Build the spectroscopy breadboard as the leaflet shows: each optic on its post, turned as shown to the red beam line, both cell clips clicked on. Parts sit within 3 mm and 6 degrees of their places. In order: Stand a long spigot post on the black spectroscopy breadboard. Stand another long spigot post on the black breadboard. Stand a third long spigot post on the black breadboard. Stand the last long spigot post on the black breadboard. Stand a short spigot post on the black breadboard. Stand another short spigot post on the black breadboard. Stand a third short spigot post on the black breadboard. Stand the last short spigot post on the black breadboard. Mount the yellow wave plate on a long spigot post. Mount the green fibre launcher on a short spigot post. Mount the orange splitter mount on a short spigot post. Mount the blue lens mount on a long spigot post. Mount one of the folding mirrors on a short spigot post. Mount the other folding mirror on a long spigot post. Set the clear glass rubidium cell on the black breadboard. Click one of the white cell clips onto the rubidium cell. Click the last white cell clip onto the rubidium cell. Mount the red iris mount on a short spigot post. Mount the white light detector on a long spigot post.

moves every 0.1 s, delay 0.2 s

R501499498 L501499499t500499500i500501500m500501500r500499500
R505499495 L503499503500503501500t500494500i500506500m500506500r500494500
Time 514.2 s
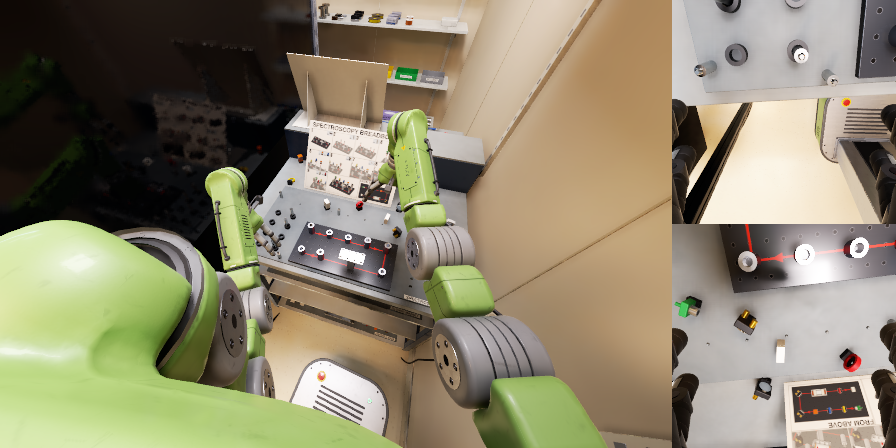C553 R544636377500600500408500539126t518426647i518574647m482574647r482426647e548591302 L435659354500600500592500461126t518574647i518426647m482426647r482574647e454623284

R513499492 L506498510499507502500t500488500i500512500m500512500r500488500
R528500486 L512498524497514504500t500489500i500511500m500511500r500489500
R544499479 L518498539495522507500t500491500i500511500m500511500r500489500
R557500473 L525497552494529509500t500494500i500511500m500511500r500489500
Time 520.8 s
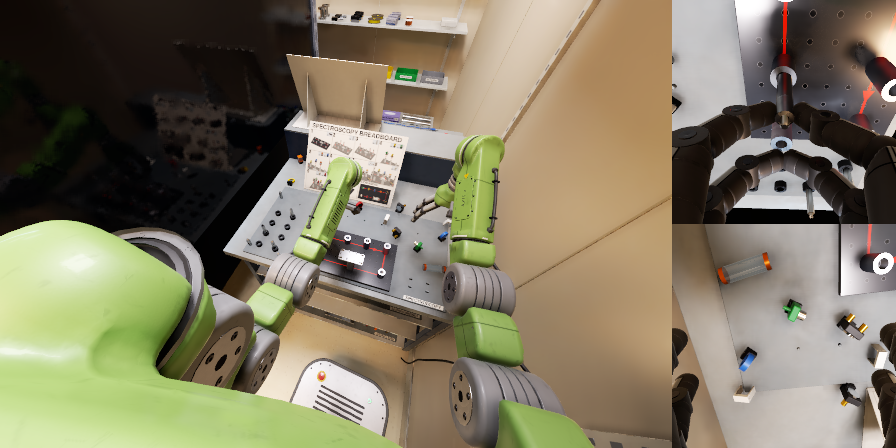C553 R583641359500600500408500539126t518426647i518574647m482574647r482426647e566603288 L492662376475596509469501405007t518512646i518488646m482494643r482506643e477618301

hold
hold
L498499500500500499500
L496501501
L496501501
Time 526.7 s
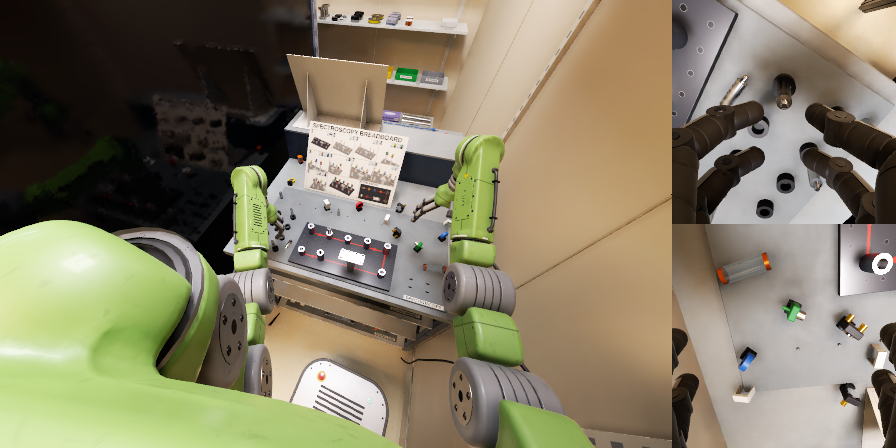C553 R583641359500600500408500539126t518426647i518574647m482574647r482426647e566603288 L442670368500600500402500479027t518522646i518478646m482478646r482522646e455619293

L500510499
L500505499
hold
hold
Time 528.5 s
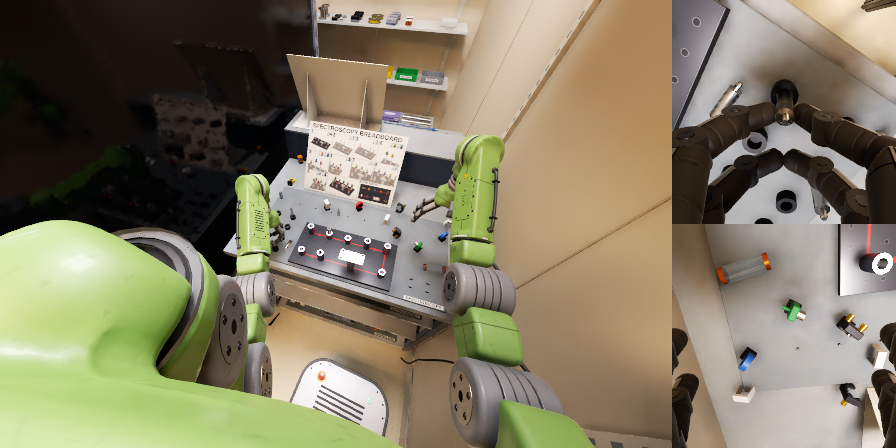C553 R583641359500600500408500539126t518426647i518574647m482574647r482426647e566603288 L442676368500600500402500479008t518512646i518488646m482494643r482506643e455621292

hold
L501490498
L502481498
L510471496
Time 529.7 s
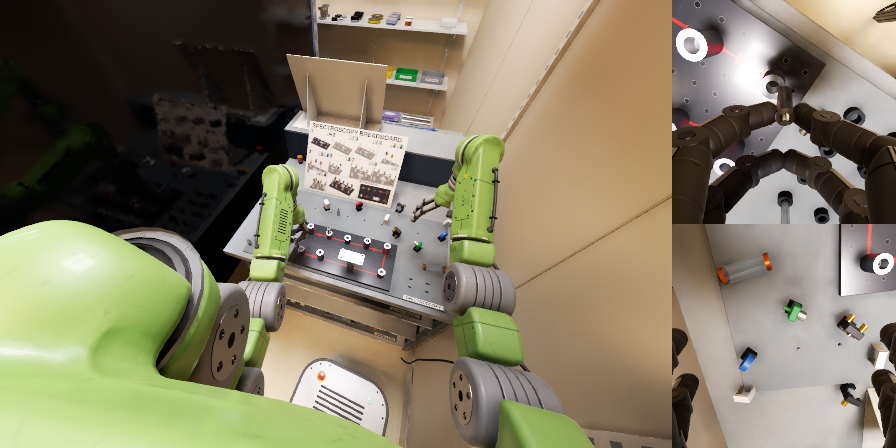C553 R583641359500600500408500539126t518426647i518574647m482574647r482426647e566603288 L467663361500600500402500479008t518512646i518488646m482494643r482506644e462618286

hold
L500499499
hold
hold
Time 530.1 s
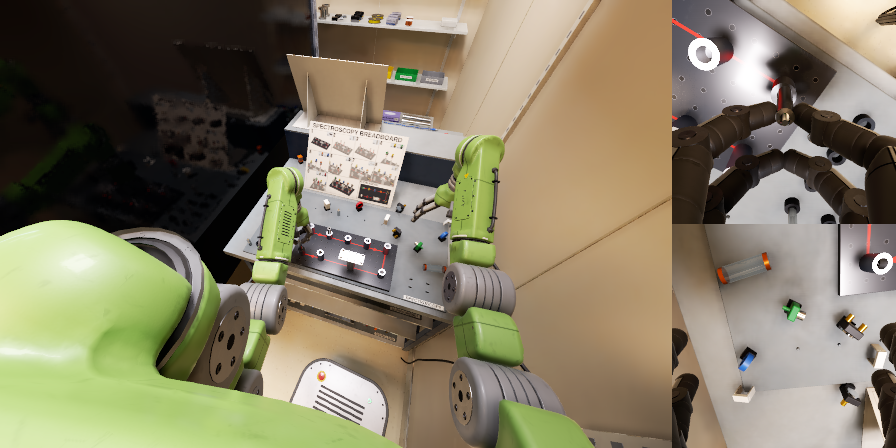C553 R583641359500600500408500539126t518426647i518574647m482574647r482426647e566603288 L469664361501600499402500479008t518512646i518488646m482494643r482506644e462619286

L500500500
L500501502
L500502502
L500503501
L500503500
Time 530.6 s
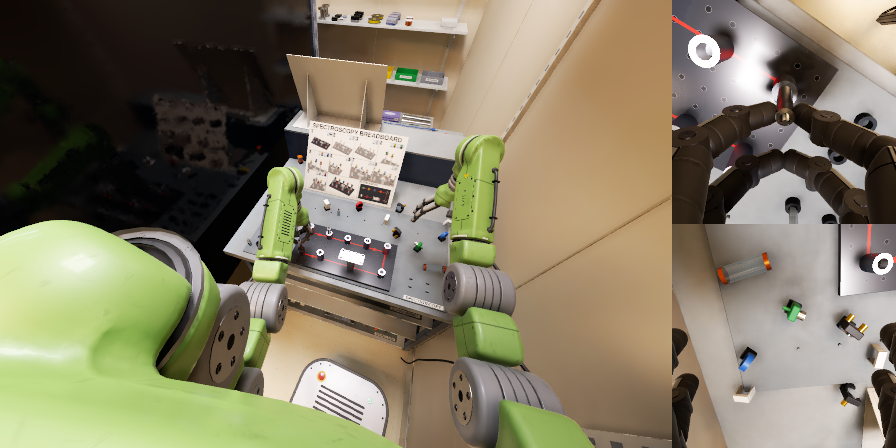C553 R583641359500600500408500539126t518426647i518574647m482574647r482426647e566603288 L469664362501600499402500479008t518512646i518488646m482494643r482506644e462619287

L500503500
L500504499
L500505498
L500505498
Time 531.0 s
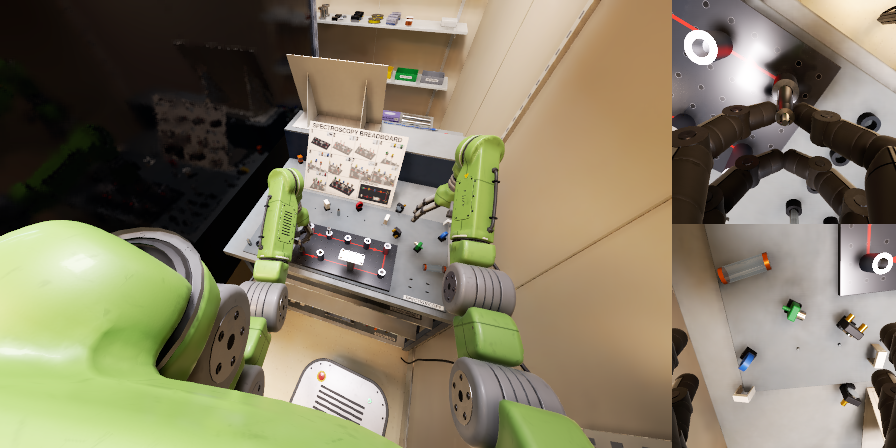C553 R583641359500600500408500539126t518426647i518574647m482574647r482426647e566603288 L469666362501600499402501479008t518512646i518488646m482494643r482506644e462620287

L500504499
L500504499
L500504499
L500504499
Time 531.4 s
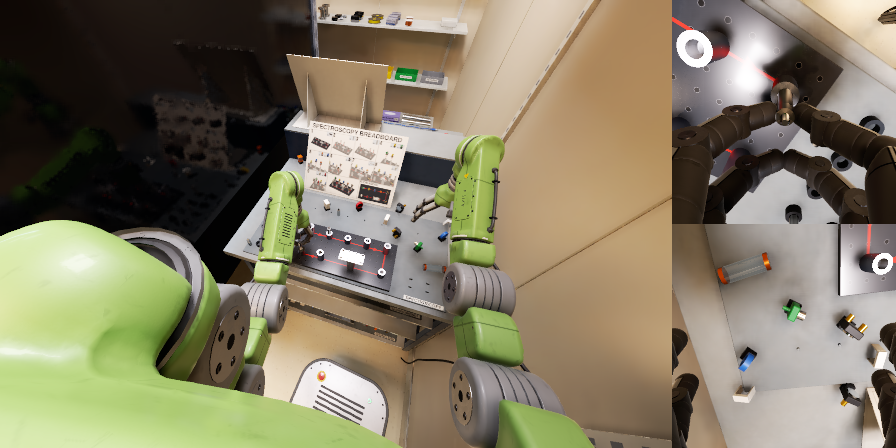C553 R583641359500600500408500539126t518426647i518574647m482574647r482426647e566603288 L468669362501600499402501479008t518512646i518488646m482494643r482506644e462621287

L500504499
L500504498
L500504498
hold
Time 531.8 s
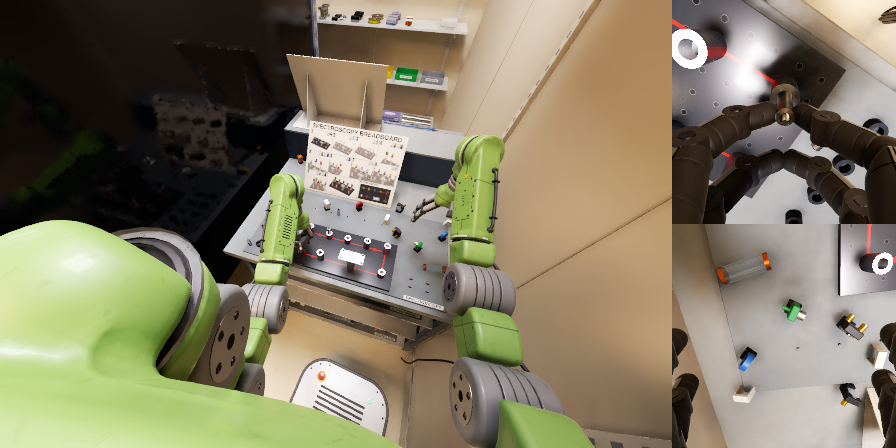C553 R583641359500600500408500539126t518426647i518574647m482574647r482426647e566603288 L468671362501600499402500479008t518512646i518488646m482494643r482506644e462622286

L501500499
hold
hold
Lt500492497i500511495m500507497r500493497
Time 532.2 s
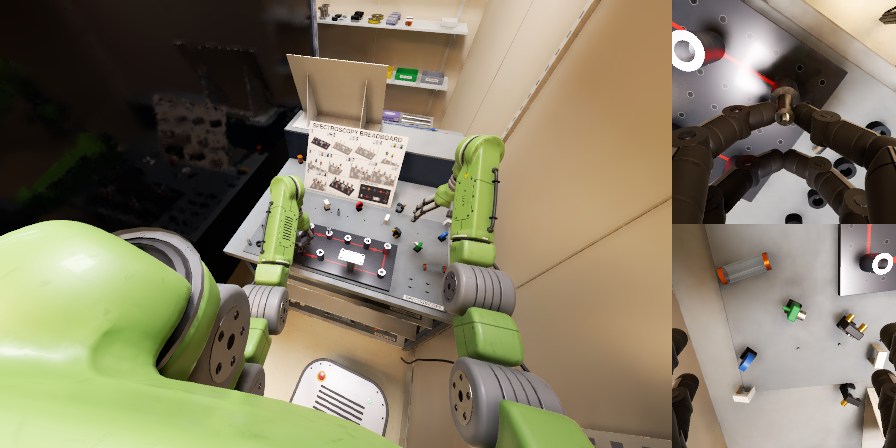C553 R583641359500600500408500539126t518426647i518574647m482574647r482426647e566603288 L469672362501600499402501479008t518512646i518488646m482494643r482506644e462623286

Lt500497499i500504499m500502499r500498499
Lt500501500i500499500m500499500r500501500
Lt500501500i500499500m500499500r500501500
Lt500502500i500498500m500498500r500502500
Lt500502500i500498500m500498500r500502500
Lt500506500i500494500m500492501r500508501
Lt500506500i500493500m500489502r500511502
Lt500505500m500490502r500510502
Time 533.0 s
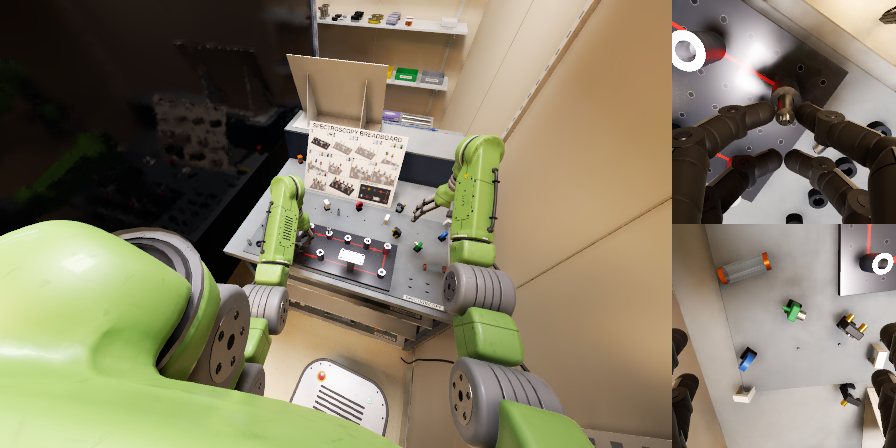C553 R583641359500600500408500539126t518426647i518574647m482574647r482426647e566603288 L469672362501600499402501479016t518516646i518484646m482490644r482510644e462623286

Lm500493501r500507501
Lm500496501r500504501
hold
hold
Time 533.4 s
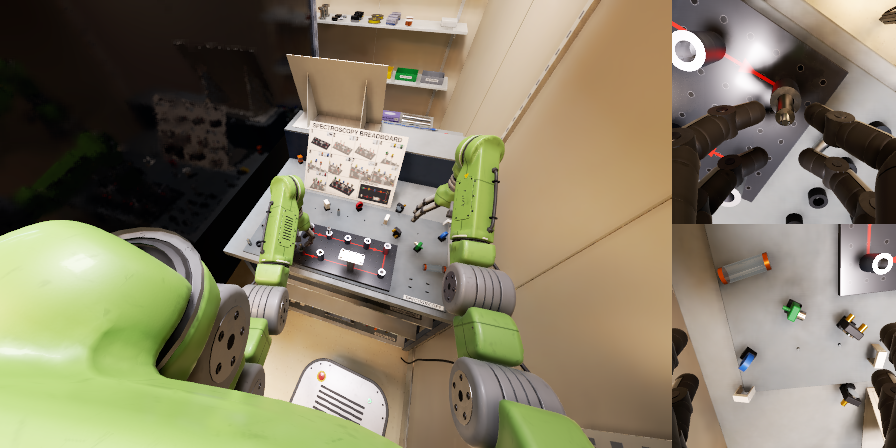C553 R583641359500600500408500539126t518426647i518574647m482574647r482426647e566603288 L469672362501600499402501479026t518521646i518479646m482479646r482521646e462623286

L500499499i500499500m500499500r500501500
L500497499
L500489499
L499481499
L497479500
L493483503
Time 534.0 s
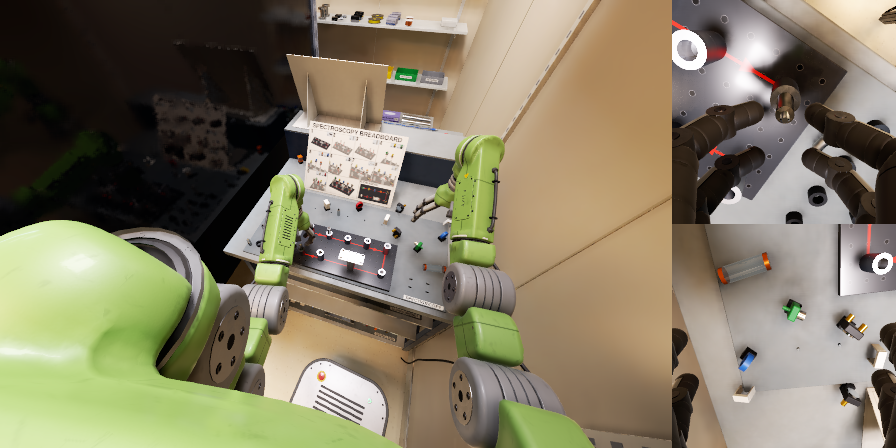C553 R583641359500600500408500539126t518426647i518574647m482574647r482426647e566603288 L469669362501600500402501479027t518521646i518478646m482478646r482522646e462621287

L482490510
L470496518
L457499526
L448499531
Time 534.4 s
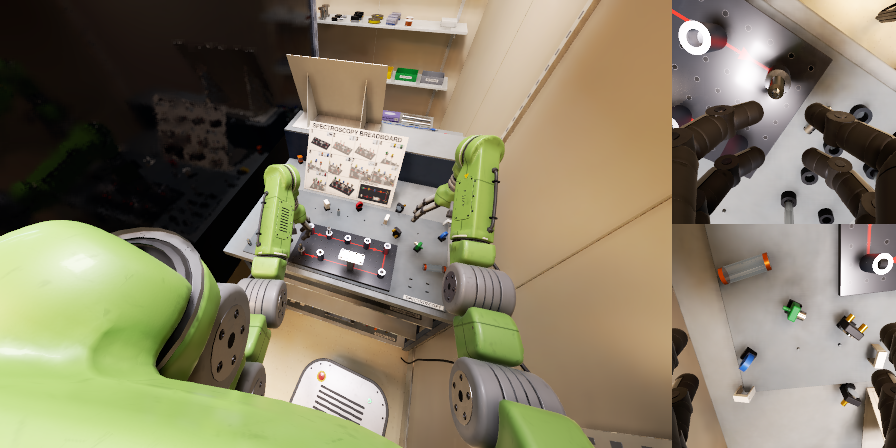C553 R583641359500600500408500539126t518426647i518574647m482574647r482426647e566603288 L463663366501600499402501479027t518521646i518478646m482478646r482522646e460618292

L444499533501500501500
L446499532
L454500526
L465501520
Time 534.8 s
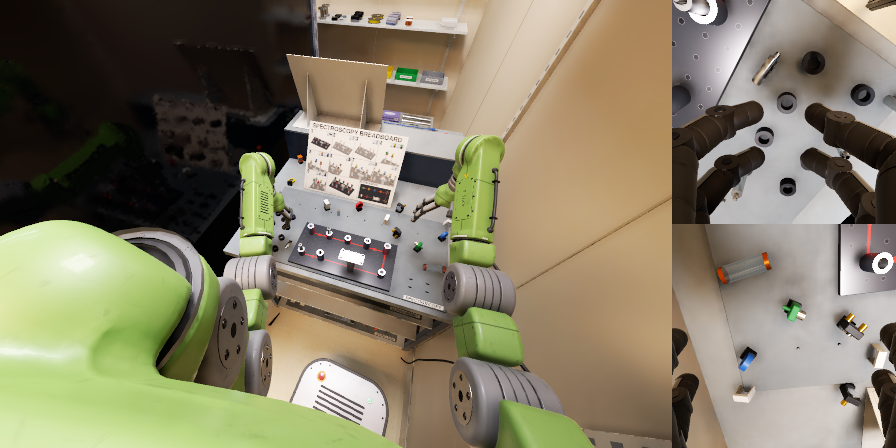C553 R583641359500600500408500539126t518426647i518574647m482574647r482426647e566603288 L442663378501600499402501479027t518521646i518478646m482478646r482522646e452614305

L480506511
L492510504
L499508499
hold
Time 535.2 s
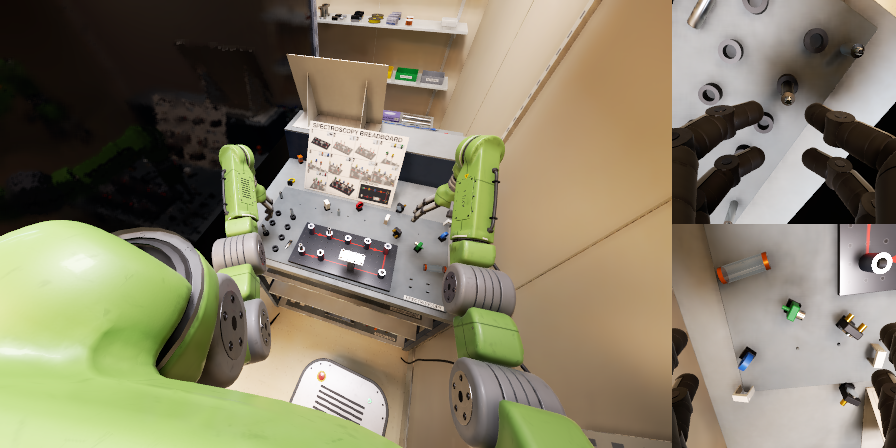C553 R583641359500600500408500539126t518426647i518574647m482574647r482426647e567603288 L430665386501600499402501479027t518521646i518478646m482478646r482522646e448612312

hold
hold
L501503499
L501508499
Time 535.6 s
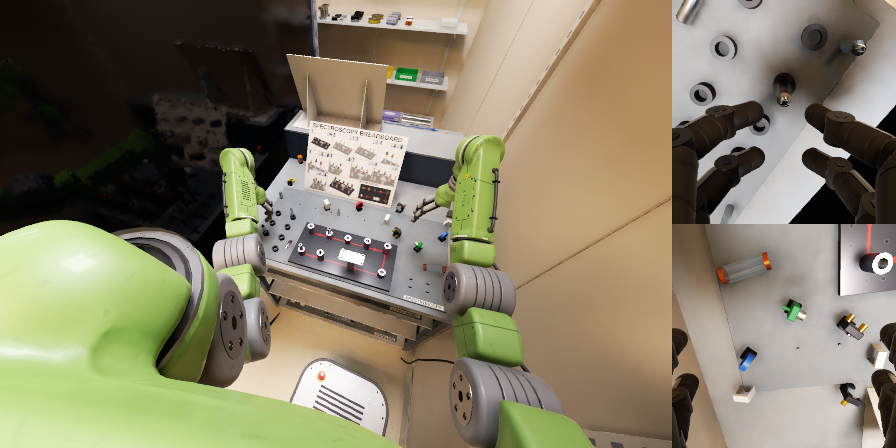C553 R583641359500600500408500539126t518426647i518574647m482574647r482426647e566603288 L429667386500600500402500479027t518521646i518478646m482478646r482522646e448613312

L501514499
L501518499
L500516499
L500510499
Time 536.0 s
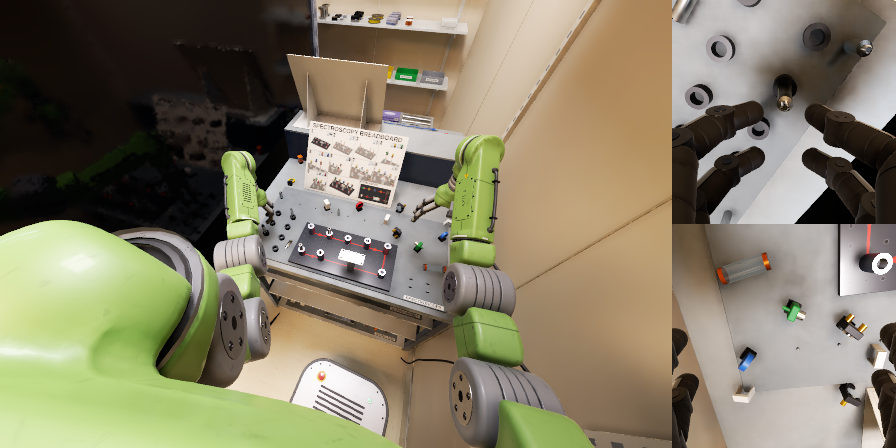C553 R583641359500600500408500539126t518426647i518574647m482574647r482426647e566603288 L429672386500600500402500479027t518521646i518478646m482478646r482522646e448615311

L500504498
hold
L501499498
hold
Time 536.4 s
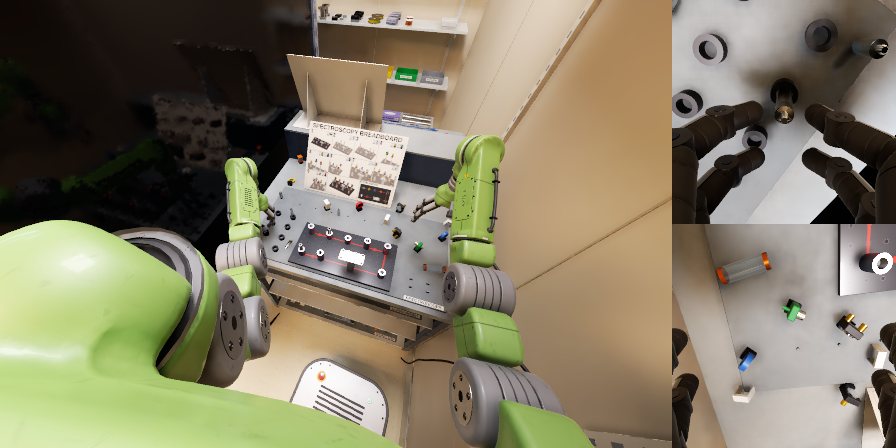C553 R583641359500600500408500539126t518426647i518574647m482574647r482426647e566603288 L429676386500600500402500479027t518521646i518478646m482478646r482522646e448617311

Lt500498500i500502500m500502500r500498500
Lt500493500i500508500m500508500r500492500
Lt500489500i500511500m500511500r500489500
Lt500498500i500504499m500504499r500496499
Lt500495498i500509497m500509497r500490497
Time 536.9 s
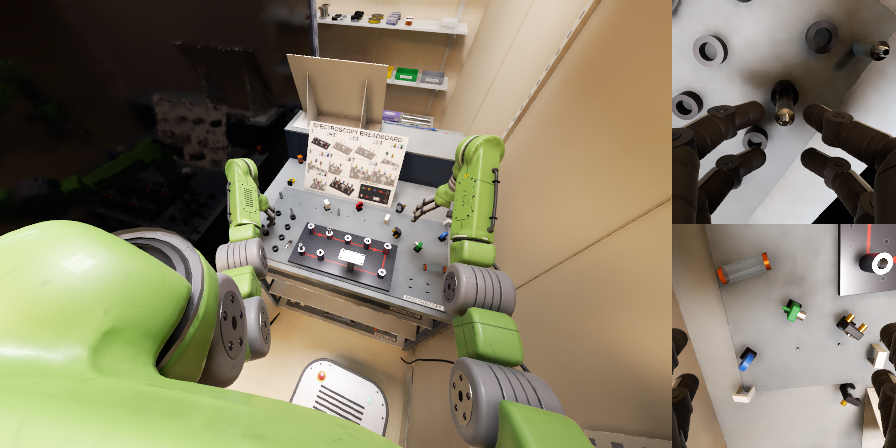C553 R583641359500600500408500539126t518426647i518574647m482574647r482426647e566603288 L429676386500600500402500479019t518517646i518482646m482482646r482518647e448617311

Lt500501500i500499500m500503500r500497500
Lt500496499i500505499m500504499r500496499
Lt500492498i500510497m500508497r500492497
Lt500489496i500516494m500513494r500488494
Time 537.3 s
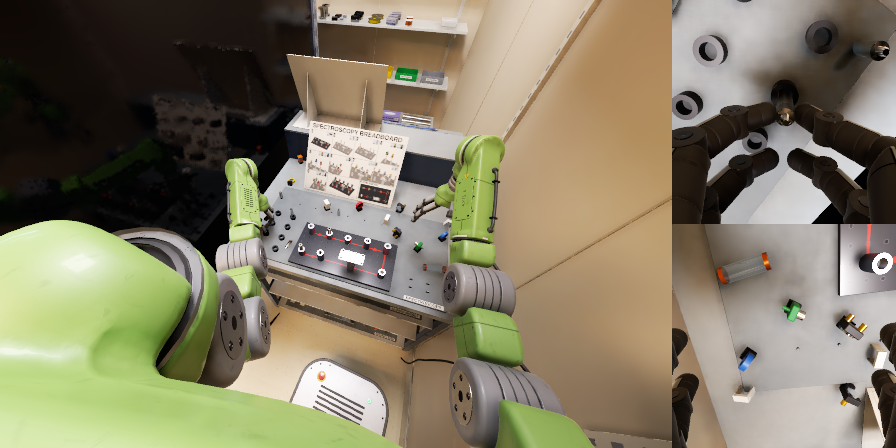C553 R583641359500600500408500539126t518426647i518574647m482574647r482426647e566603288 L429676386500600500402500479011t518514646i518487646m482490645r482510645e448617311

Lm500510495
Lt500489496i500515494m500510496r500490496
Lm500509496
hold
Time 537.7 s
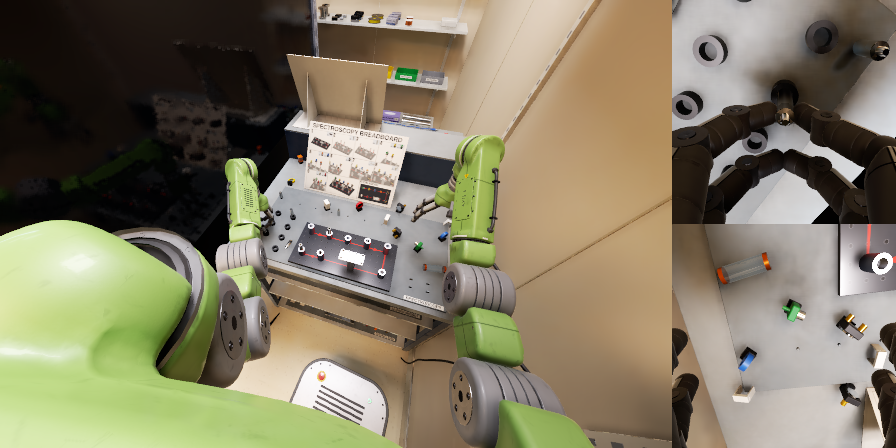C553 R583641359500600500408500539126t518426647i518574647m482574647r482426647e566603288 L429676386500600500402500479008t518512646i518488646m482494643r482506644e448617311

L501498499
L501491499
Re500501502 L502481498e501490501
L510466497500501500500
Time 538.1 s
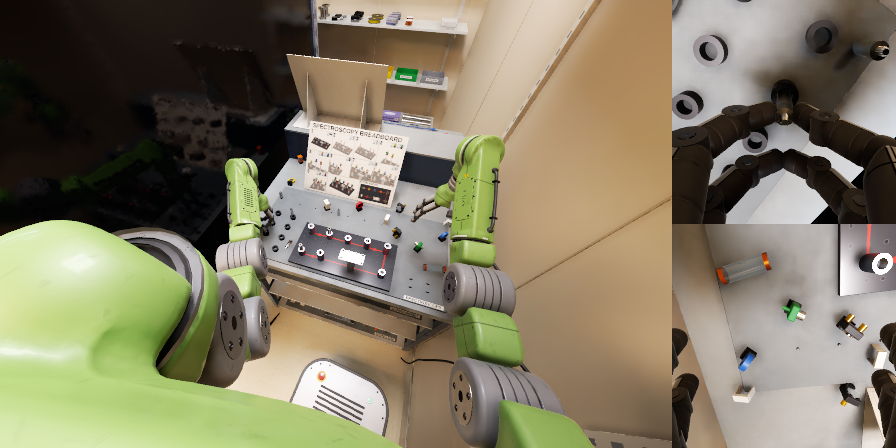C553 R583641359500600500408500539126t518426647i518574647m482574647r482426647e566603288 L429675386500600500402500479008t518512646i518488646m482494644r482506644e448616311

L522454495500502500500
L539454492500504500500
L554463490500505500500
L564478489499506500500
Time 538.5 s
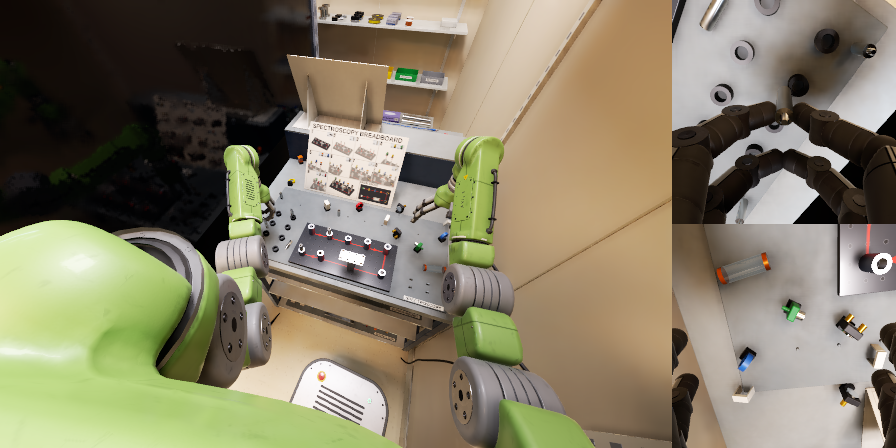C553 R583641359500600500408500539126t518426647i518574647m482574647r482426647e567604288 L438659385500600501402500482008t518512646i518488646m482494644r482506644e452611309

L568490488499506499500
Re500501501 L570497488499506499500e526499493
L569499488499506499500
R500499498 L569499487499506499500
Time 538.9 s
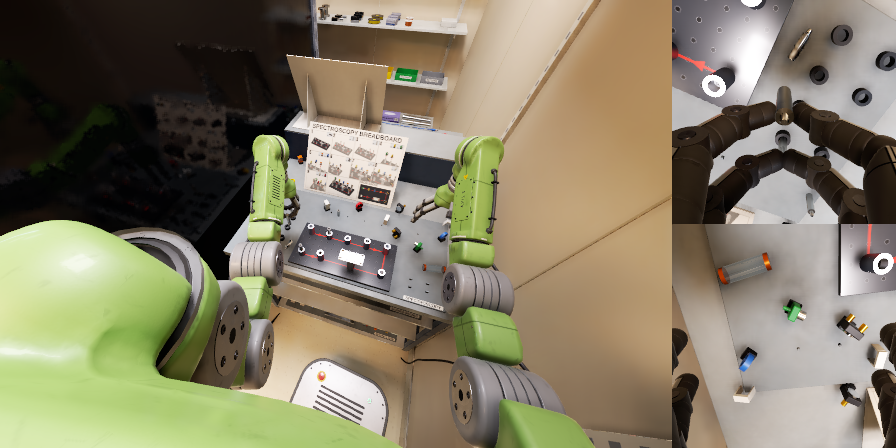C553 R583642359500600500408500539126t518426647i518574647m482574647r482426647e566605288 L465654381500600501400500490008t518512646i518488646m482494644r482506644e462610305

L570499487500506499500
L569500487500507499500
L566502488500506499500
L556512490500505499500
